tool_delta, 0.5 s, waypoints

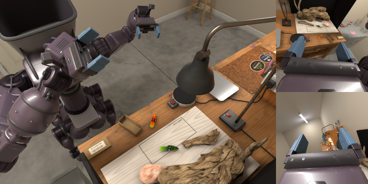R -125 323 438, 81 -56 18, 36 24 -90, 94. L 41 570 868, 18 21 -96, -97 -11 -20, 94. Camera 882, -2 77 64, 100 3 0

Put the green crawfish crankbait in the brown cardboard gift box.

R332494510548449502500 L500500501
